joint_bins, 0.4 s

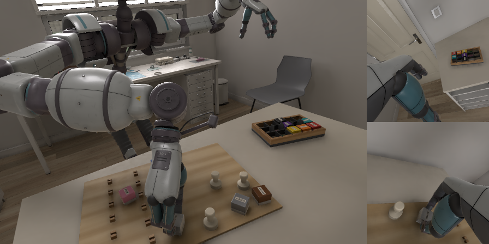R joints 111 51 -93 93 46 -91 106, 826 -384 38, 2 -3 -100, 50 -86 4, 16, tips 21 31 153, 23 81 155, 9 54 89. L joints 86 89 -31 127 82 -82 39, 564 423 323, 0 0 -100, -100 0 0, 119, tips 22 14 152, 30 -130 154, 6 -130 154. Torso joints 421. Camera 1090 -558 425, -67 59 -44, 70 71 -10

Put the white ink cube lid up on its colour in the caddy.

138 129 130 132 135 119 124 4 128 128 128 128 128 128 128 128 123 128 128 128 128 128 128 128 255 128 128 128 128 128 128 128 128 128 128
